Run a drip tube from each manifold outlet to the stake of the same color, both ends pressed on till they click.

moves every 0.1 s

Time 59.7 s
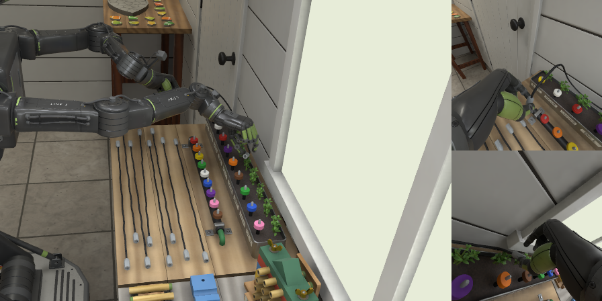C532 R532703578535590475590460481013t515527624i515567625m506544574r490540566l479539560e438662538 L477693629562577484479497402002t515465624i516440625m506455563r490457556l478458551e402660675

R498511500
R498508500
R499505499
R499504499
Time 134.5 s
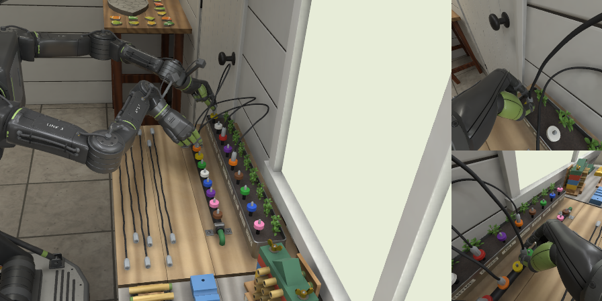C532 R493705593549577541562502421003t515535624i516559625m507545563r490543556l478542550e437676518 L506705649560579485480498402001t515464624i516441626m507455563r490457556l478459551e405665669

Lt502477491i504524490
Lt503474489i506527487
Lt503471487i506530485
Lt504468484i507533482
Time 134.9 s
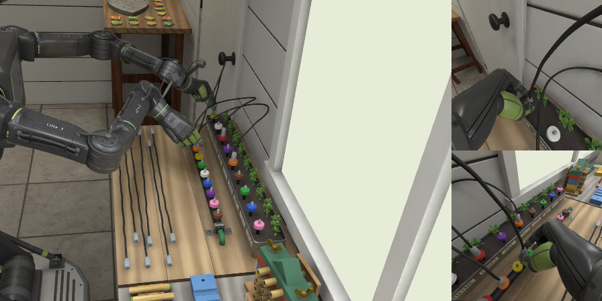C532 R493705593549577541562502421003t515535624i516559625m507545563r490543556l478542550e437676518 L506705649560579486480498402000t515464624i516441625m507455563r490457556l478459551e405665669

Lt504466483i507534481
L499500499500500503500
L500500498501500508500
L501500498503500512500
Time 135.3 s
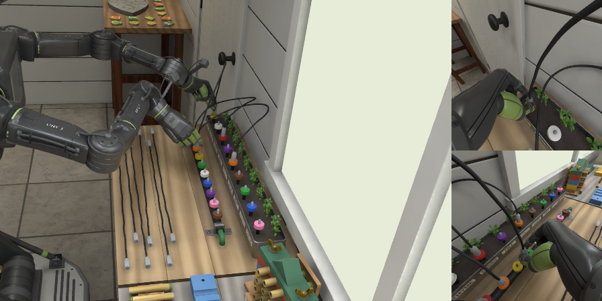C532 R493705593549577541562502421003t515535624i516559625m507545563r490543556l478542550e437676518 L506705649554583487480498402000t516463624i516441625m507455563r490457556l478459551e406664667

L502500498503500513500
L500502498502500510500
L498505498
L497509498
